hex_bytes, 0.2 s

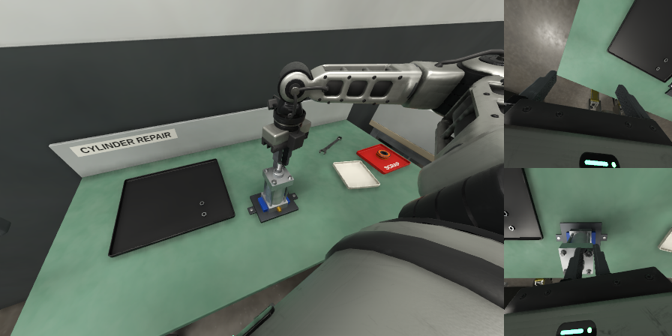R 82 321 344, 0 100 0, 84 0 55, 20. L -409 224 77, 0 100 0, 84 0 54, 110. Base. Head -33 45. Camera 476, 0 71 71, 100 0 0

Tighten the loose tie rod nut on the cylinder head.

8058038018007FE7B0FFF800800800800800800000800800800800800
